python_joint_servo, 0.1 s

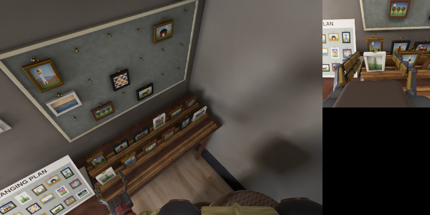R joints -50 26 65 75 56 -67 -13, 596 351 166, 97 -3 -26, -2 -100 1, 106. Torso joints 244. Base. Camera 257 293 1037, 49 -39 -78, -62 -79 1
arm.servo_j([-0.875, 0.447, 1.137, 1.310, 0.970, -1.163, -0.220])
arm.gripper.move(0.106)
torso.move(0.244)
base.move(0.000, 0.000, 0.000)

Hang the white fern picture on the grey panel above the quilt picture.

arm.servo_j([-0.878, 0.456, 1.140, 1.294, 0.968, -1.156, -0.222])
